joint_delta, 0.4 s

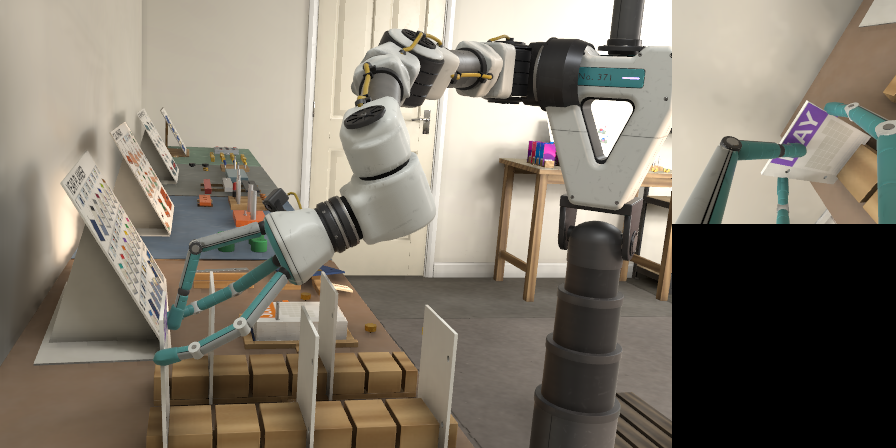R joints 93 6 -118 40 -135 69 98, 889 -239 968, 63 -63 -45, -32 32 -89, 89, tips 0 23 184, 57 30 202, -56 31 201. Torso joints 369. Base. Camera 1400 330 1222, -82 -54 -19, -56 82 6

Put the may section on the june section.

R610535507569564546440485t500500500i489497501m511498500 B500500500
